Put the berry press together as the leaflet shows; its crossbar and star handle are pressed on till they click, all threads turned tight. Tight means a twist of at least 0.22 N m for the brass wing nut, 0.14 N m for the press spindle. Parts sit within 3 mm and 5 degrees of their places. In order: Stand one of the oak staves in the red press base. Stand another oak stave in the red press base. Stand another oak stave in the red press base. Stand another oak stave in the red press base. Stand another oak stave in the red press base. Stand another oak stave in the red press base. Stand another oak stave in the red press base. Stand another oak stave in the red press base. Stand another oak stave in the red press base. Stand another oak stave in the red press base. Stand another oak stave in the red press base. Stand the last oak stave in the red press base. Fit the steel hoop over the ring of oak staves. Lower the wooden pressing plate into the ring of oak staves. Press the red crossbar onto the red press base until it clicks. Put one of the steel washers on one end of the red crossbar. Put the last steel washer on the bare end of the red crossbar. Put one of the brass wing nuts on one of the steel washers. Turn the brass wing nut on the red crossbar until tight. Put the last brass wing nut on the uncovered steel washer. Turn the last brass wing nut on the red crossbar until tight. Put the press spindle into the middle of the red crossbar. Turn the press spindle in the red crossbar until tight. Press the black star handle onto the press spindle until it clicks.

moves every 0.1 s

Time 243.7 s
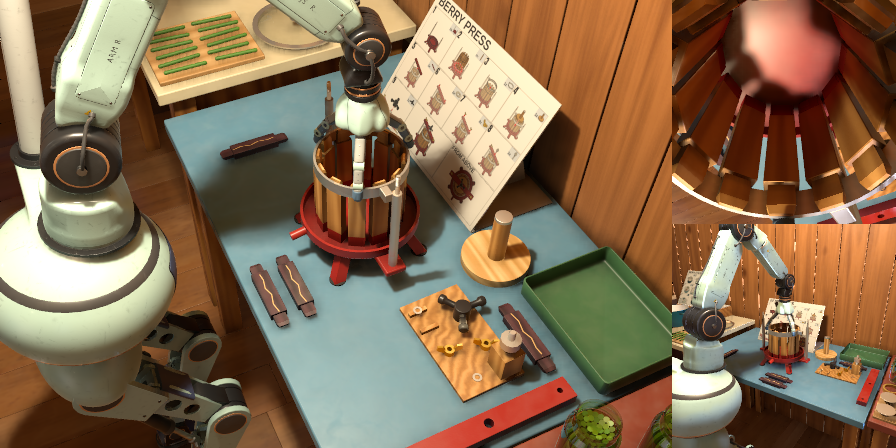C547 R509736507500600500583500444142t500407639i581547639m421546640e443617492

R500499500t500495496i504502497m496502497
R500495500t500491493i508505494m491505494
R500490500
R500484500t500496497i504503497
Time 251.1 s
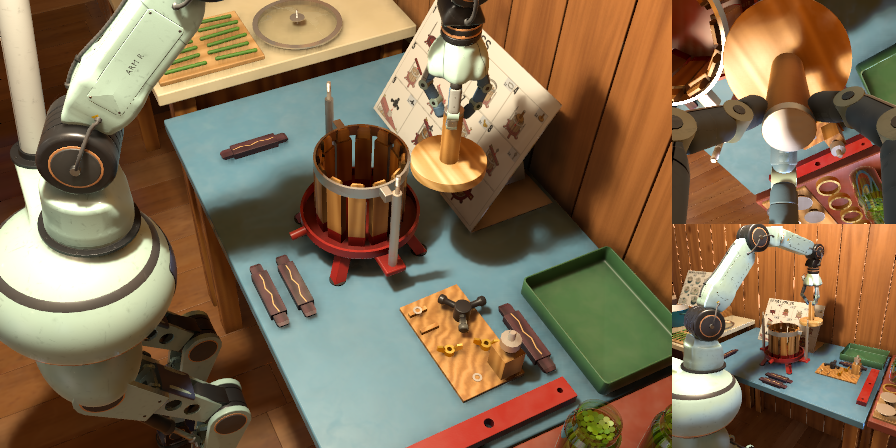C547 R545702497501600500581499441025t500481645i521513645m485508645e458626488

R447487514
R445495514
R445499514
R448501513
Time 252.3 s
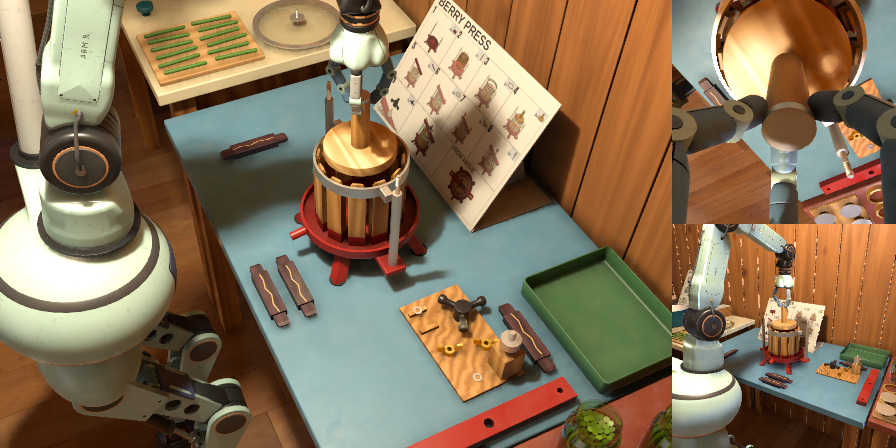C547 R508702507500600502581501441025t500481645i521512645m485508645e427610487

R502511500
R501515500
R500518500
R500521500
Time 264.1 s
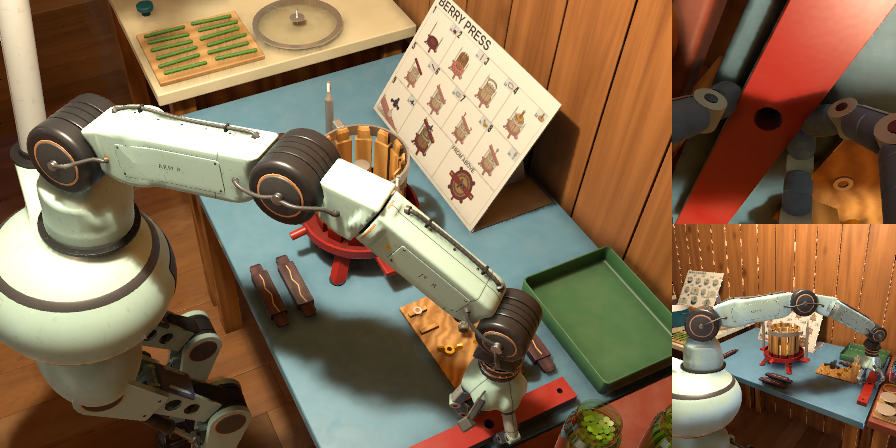C547 R558781407501600500456500590029t500463646i512513640m502512644e486683443

Rt500538482i479478483m526467466
Ri480478483m526466466
hold
R499501498i480477482m525465465
R499497498
R499492498t500539481i481477483m524465466
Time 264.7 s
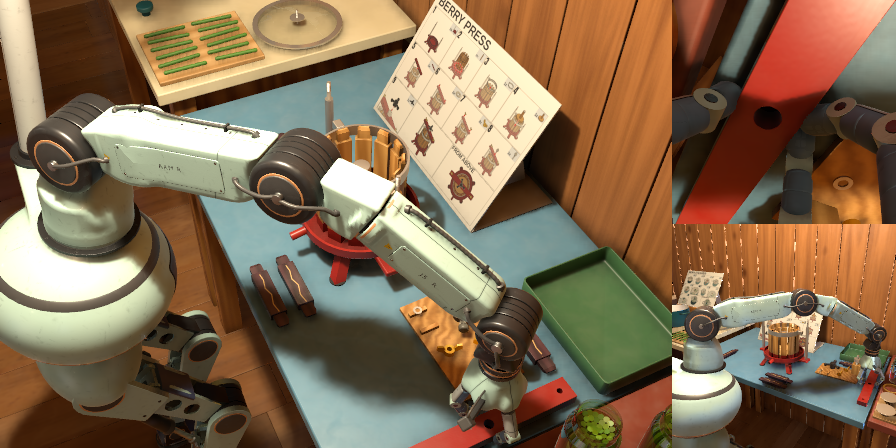C547 R558781407500600500456500590029t500463646i513512641m502512644e486683443

R500483498
R500474499i474481479m523465466
R500469501
R500467501i473482478m521465467
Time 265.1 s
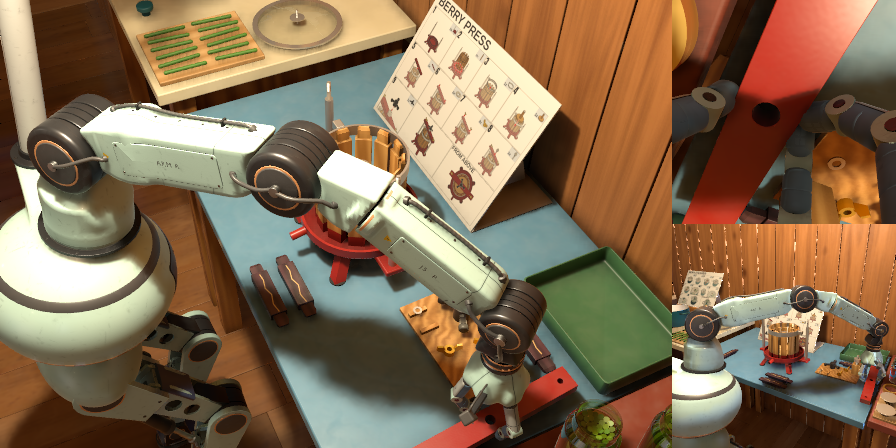C547 R558774406500600501456499590029t500462646i513511642m503511644e485679443

R500476500
Rm521464467
Rt500541480m520463468
hold
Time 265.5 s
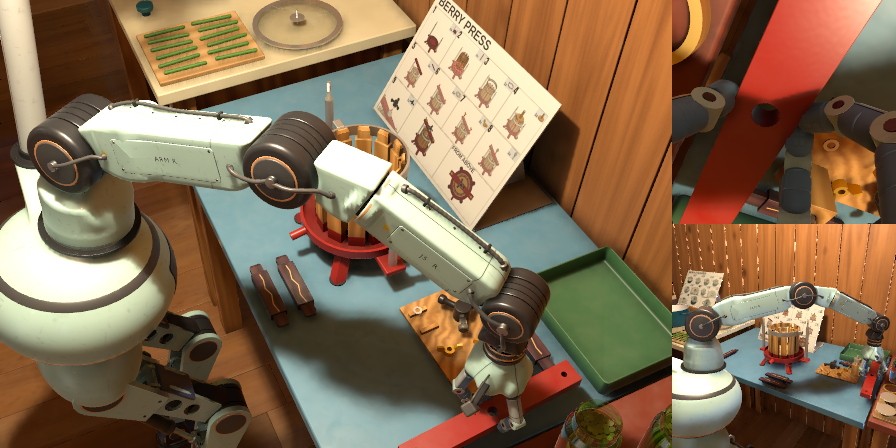C547 R558769406500600501456499590028t500462646i513511642m503510645e484676443

hold
Rm519462468
hold
R499494501m518462469
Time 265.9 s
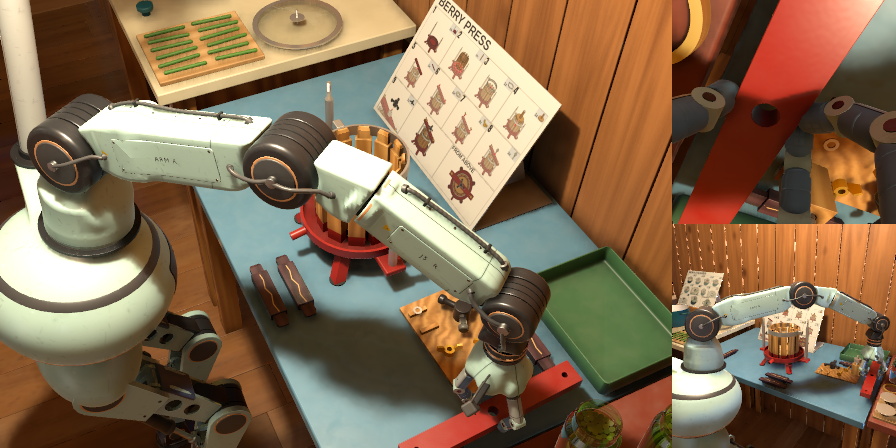C547 R558769406500600501456499590028t500462646i513511642m502510645e484676443

hold
Rt501541479m517461470
hold
hold
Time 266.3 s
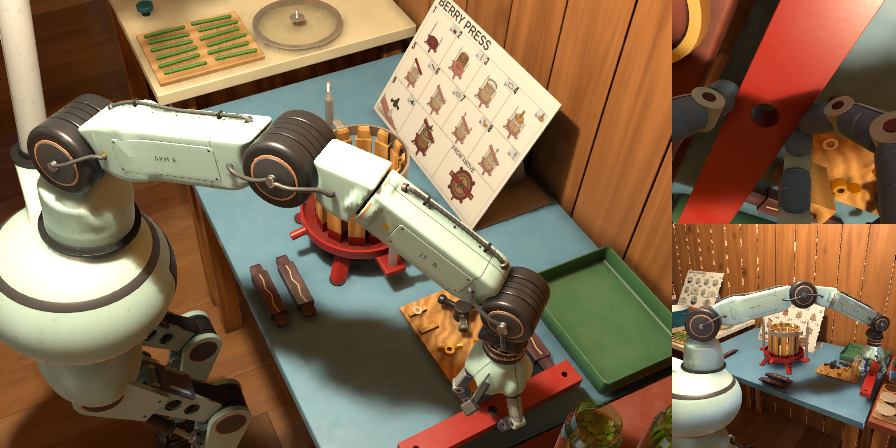C547 R558769406500600501456499590028t500462646i513511642m502510645e484676443

R495481510499504500500
R491467520499509500500
R488458527498512499500t500541481m531471459
R486457531499513500500
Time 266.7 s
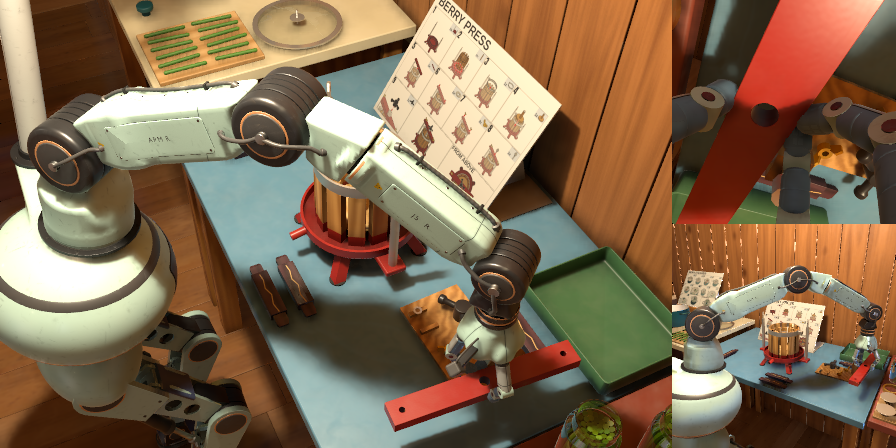C547 R554757415500600500469501595028t500461646i512511641m502510645e482662449

R485458533500514500500
R485461533500515501500
R484462535499516501500
R484462536499516501500
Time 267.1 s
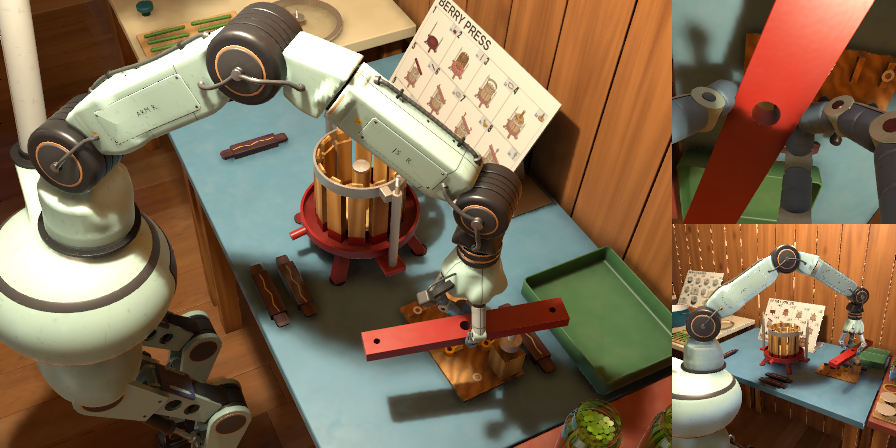C547 R548744428500600500488500599028t500462646i513511641m503510645e474645458

R484462536500516501500
R484462535500516501500
R484463535500515501500m528470460
R484463535500515501500
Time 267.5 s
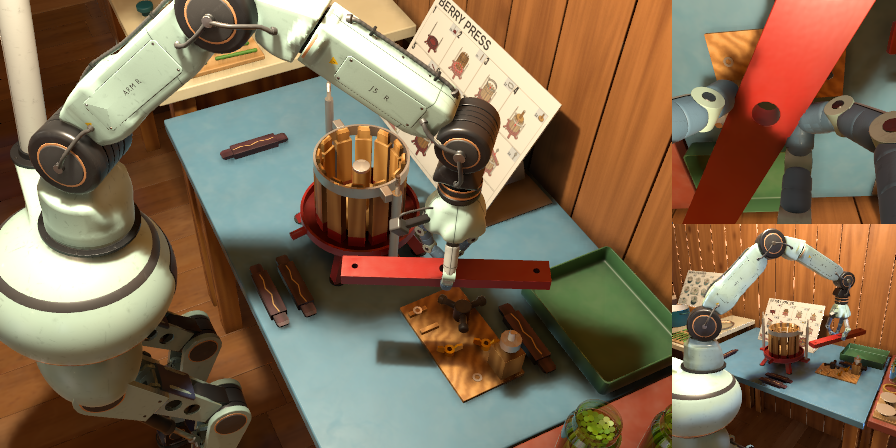C547 R541729443499600500513500599028t500462646i513511641m503510645e465632468

R484462536499516501500
R485463535499516501500
R484463535500516501500
R484465536500516501500
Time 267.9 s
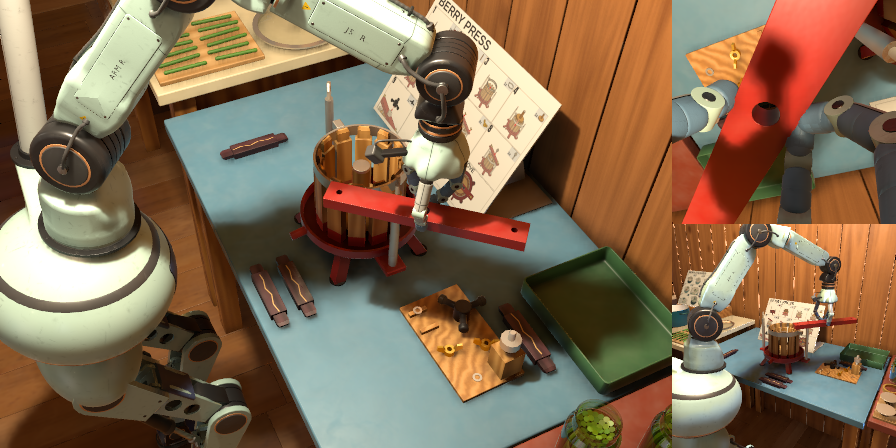C547 R534713461499600500539501592028t500462646i513511641m503510645e454623476

R483472539500517501500
R481479543499519501500
R480487544499520501500
R480491546500521501500
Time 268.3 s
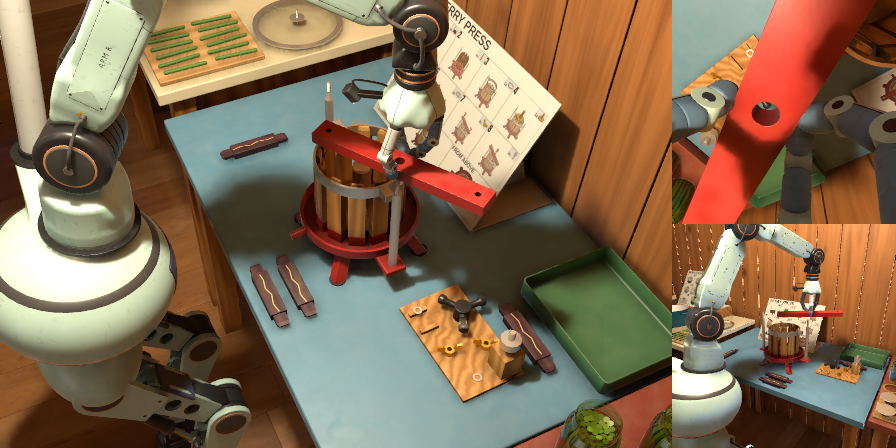C547 R527707477498600499561502579028t500462646i513511641m503510645e444617483

R480494545500520501500
R480495545500520501500
R479496546500521501500
R480496545500520501500
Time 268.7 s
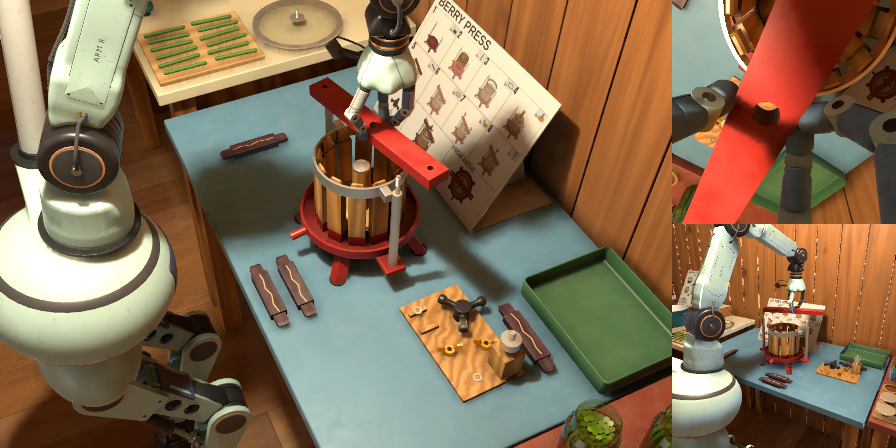C547 R517707500498600499585502553028t500462646i513511641m503510645e437614487

R484501536500516501500
R489505524500511502500
R495503512500506502500
R499499504
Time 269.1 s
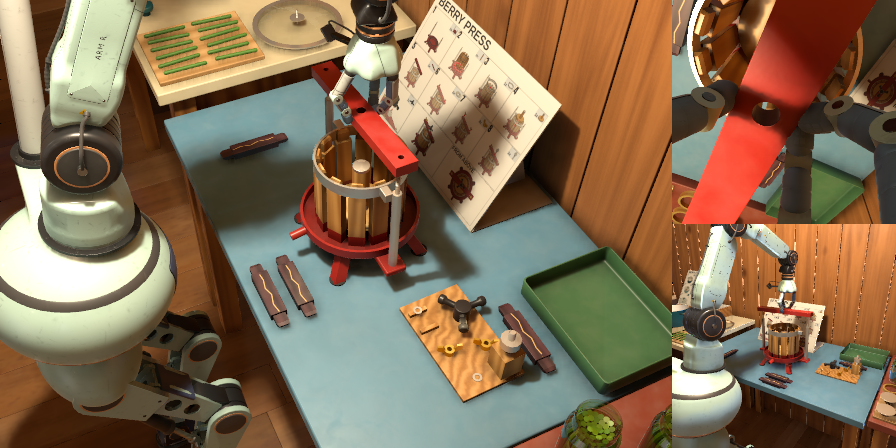C547 R513709509497600499592503540028t500462646i513511641m503510645e435614490

R499496500
Rm527469461
hold
hold
R500497499501501501500
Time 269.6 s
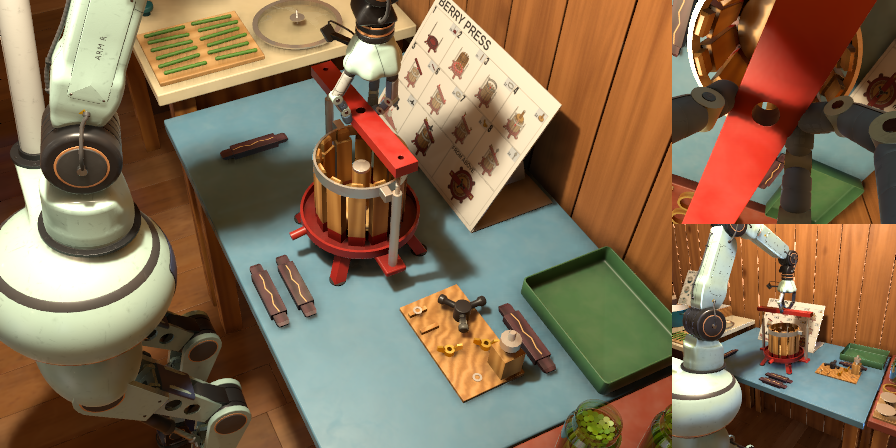C547 R513709509497600499592503540028t500462646i513511641m503510645e435614490

R501498498502502502500
R501499497502502502500
R500499497502502502500
hold
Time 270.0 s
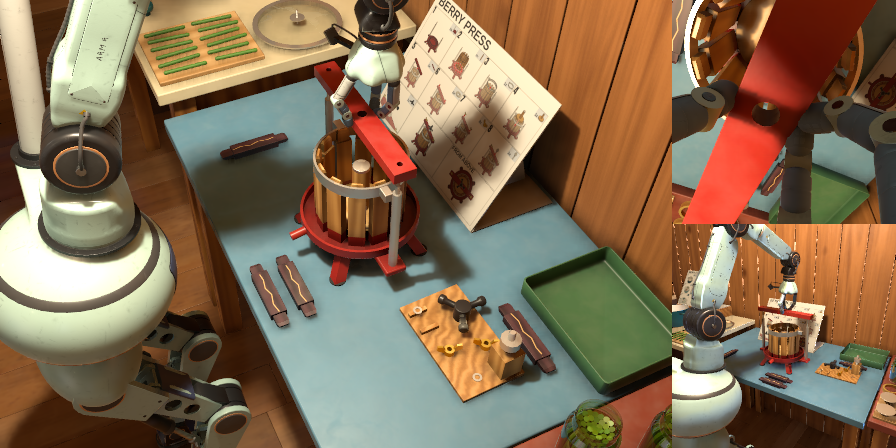C547 R513711508495600503593504537028t500462646i513511641m503510645e437614489

hold
hold
R500495500500500500500
R499496500
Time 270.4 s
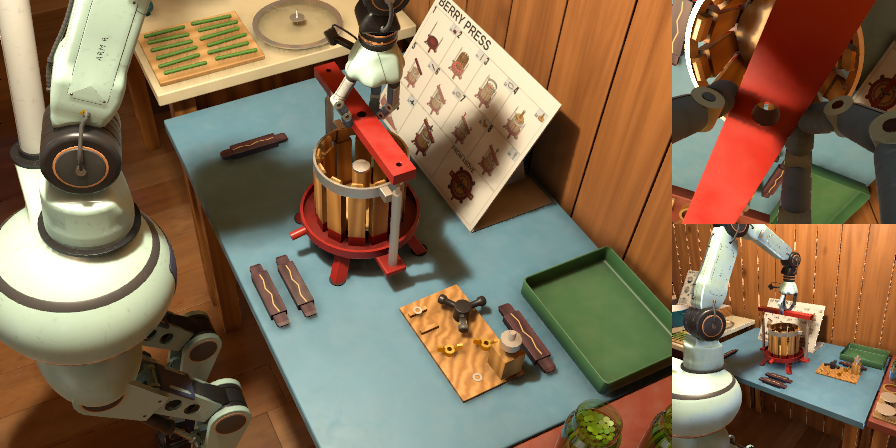C547 R513711508495600503593504537028t500462646i513511641m503510645e437614489

R499496500499500500500
hold
hold
R499495500
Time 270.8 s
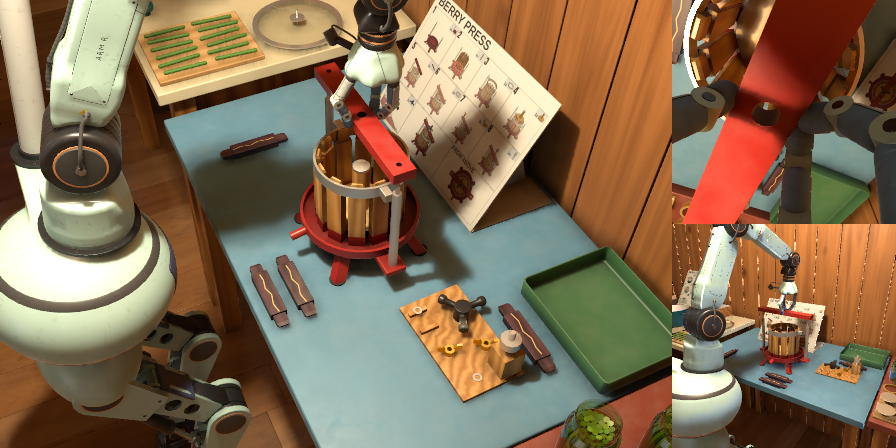C547 R513711508496600502593503537028t500462646i513511641m503510645e437614489

hold
hold
R499495500499499500500
hold
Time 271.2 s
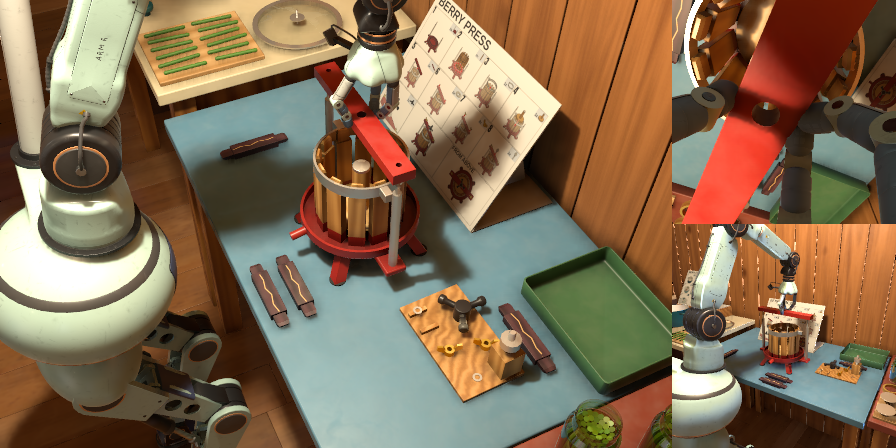C547 R513711508496600501593503538028t500462646i513511641m503510645e436614490

R499495500500500501500m527468461
hold
hold
R500498500501500501500
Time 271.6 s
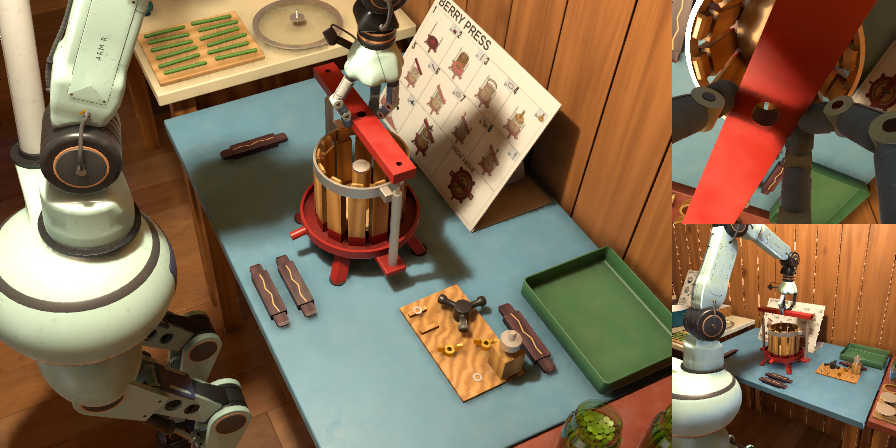C547 R513711508496600501593503538028t500461646i513511641m503510645e436614490

R500501500501501502500
R500502499
R500502499
R499500500
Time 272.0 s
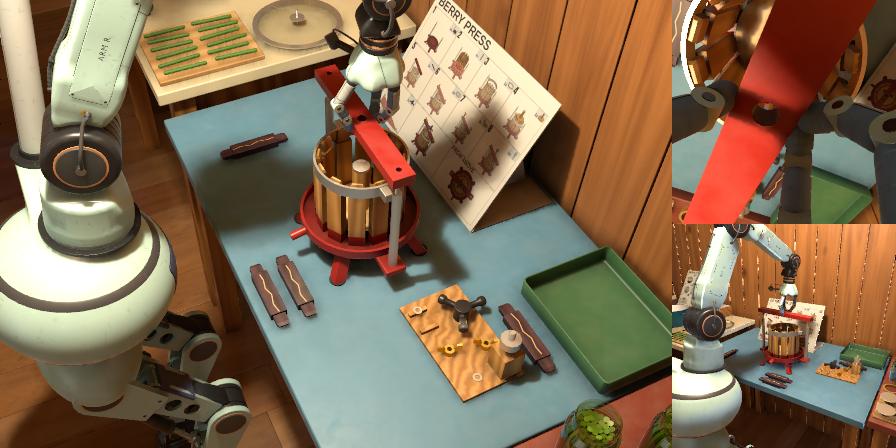C547 R513714508495600502593504537028t500461646i513511641m503510645e438615490

R499497500
hold
hold
R499493500
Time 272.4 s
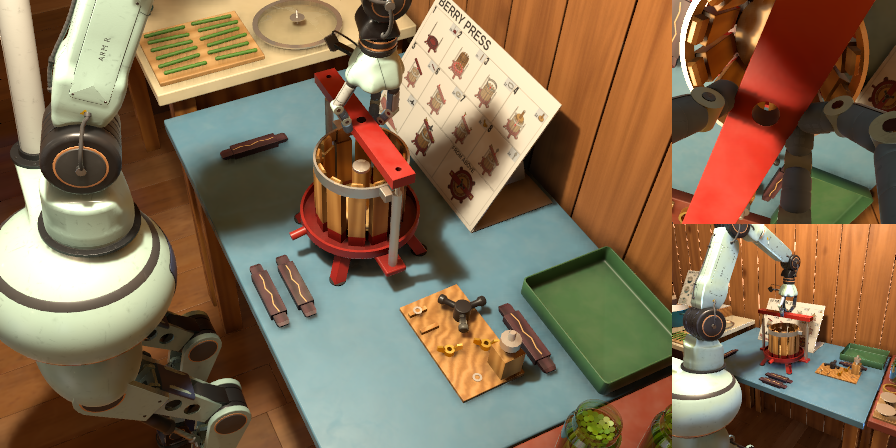C547 R513714508495600502593504537028t500462646i513511641m503510645e438615490

R499490500
R500488500m526467461
R500487499
R499487499
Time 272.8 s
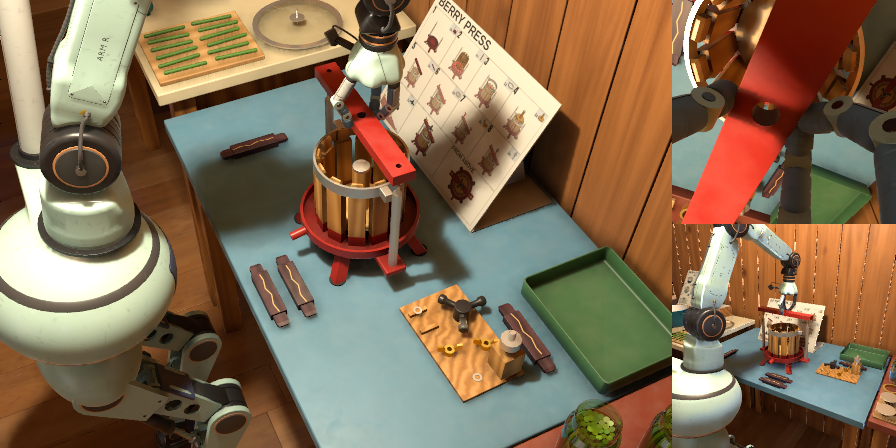C547 R513711508495600502593504537028t500461646i513510641m503510645e437614490

R499489500
hold
hold
hold
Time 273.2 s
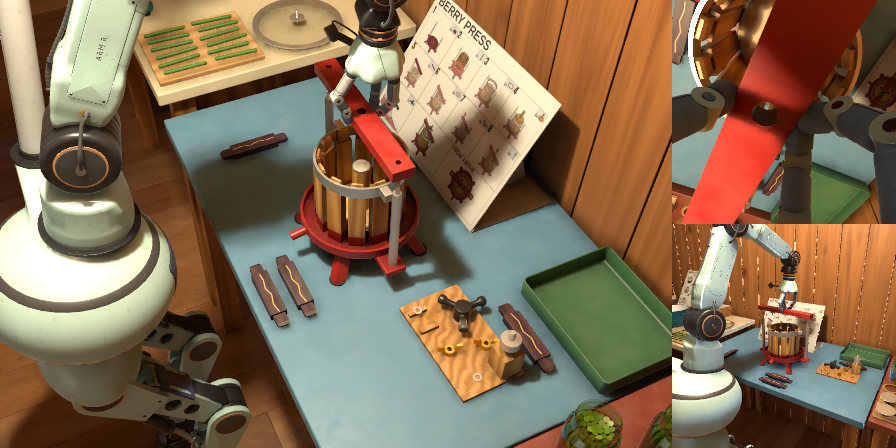C547 R513709508495600502593504537028t500461646i513510641m503510645e436614489

R499496500
R499498500500499500500
R500499500
R500499500
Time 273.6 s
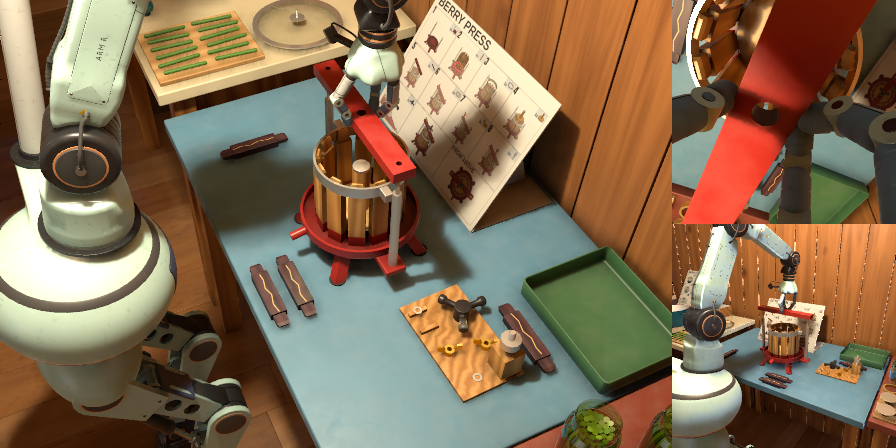C547 R513710508495600502593504538028t500461646i513510641m503510645e437614489

R500497500500500500500
R499496500
hold
hold
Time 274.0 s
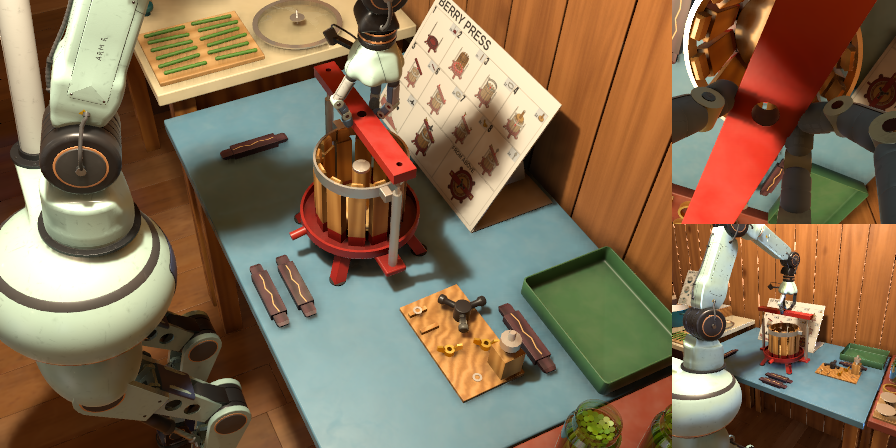C547 R513711508496600502593503538028t500461646i513510641m503510645e436614489

R499496499
Rm525467462
R499496499499500501500
hold
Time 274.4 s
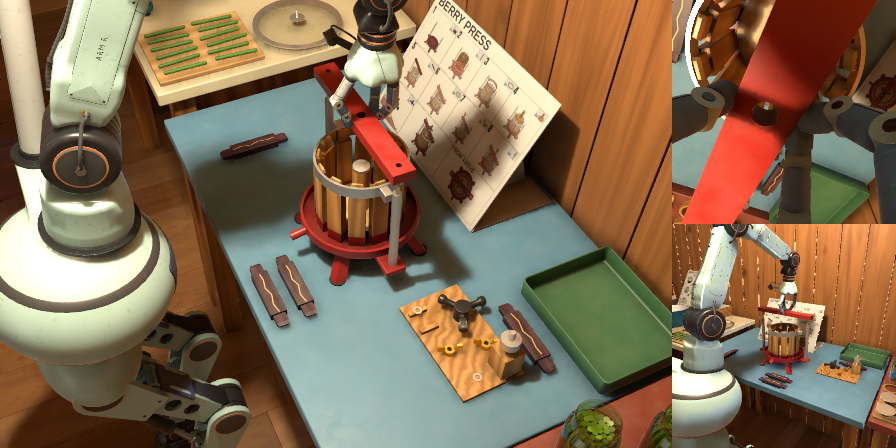C547 R513711508496600502593504538028t500461646i512510641m503510645e437614489

R499495500
hold
hold
R500498500
R500500501
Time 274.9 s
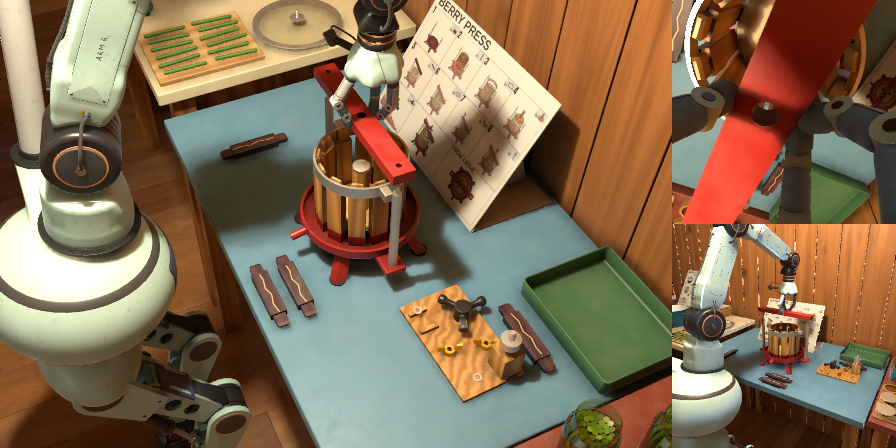C547 R513712508496600502593504538028t500461646i512510641m503510645e437614490

R500502501
R499502500
hold
hold
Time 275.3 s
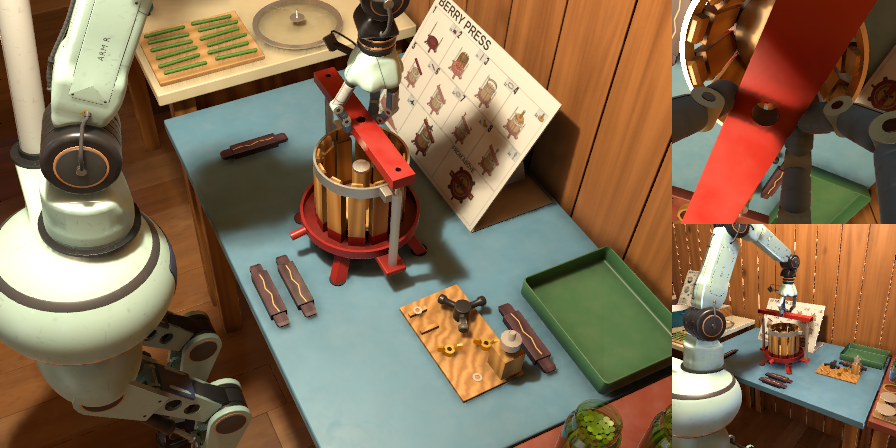C547 R513714508495600502593504538028t500461646i512510641m503510645e438614490

R500496500
R500496500
hold
hold
R499501499
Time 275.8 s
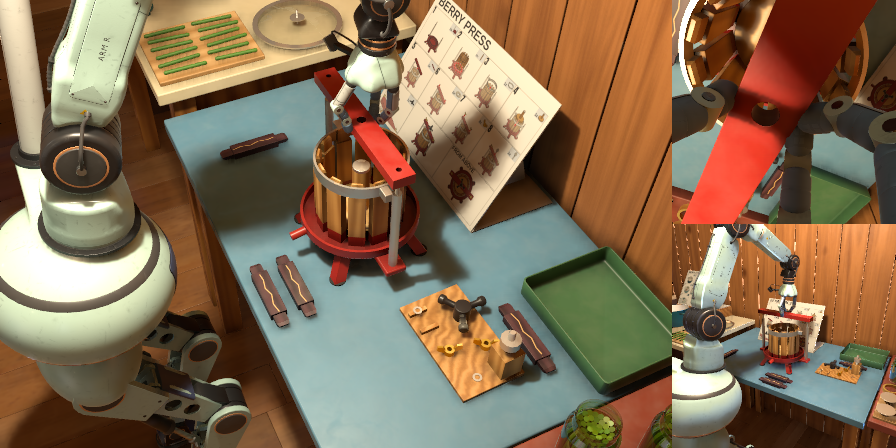C547 R513714508496600502593504538028t500461646i512510641m503510645e438615490

R500507499m525466463
R500511499
R500510500
R499508500
